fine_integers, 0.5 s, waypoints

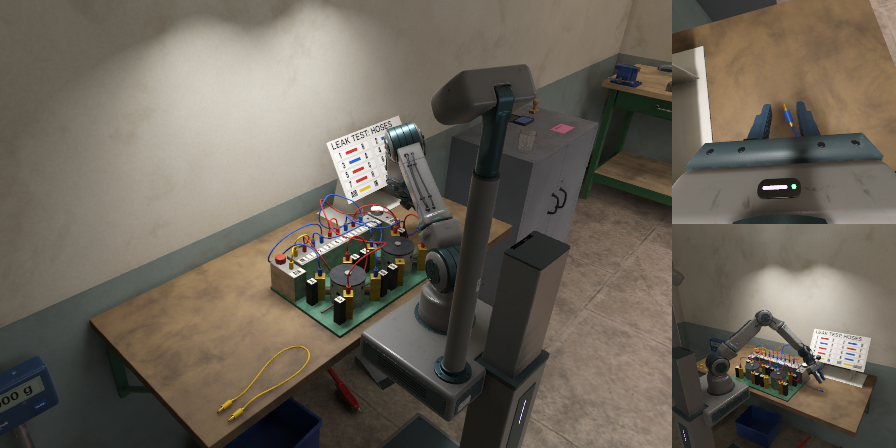R 512 -452 87, -2 -62 -79, -100 9 -4, 35. Base. Camera -557 998 1094, 62 -59 -52, -68 -73 1
51218,-45158,8676,17457,-19298,6498,3537,0,0,0

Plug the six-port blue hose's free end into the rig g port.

51231,-45370,6321,17665,-18540,6363,3537,-5,-4,1
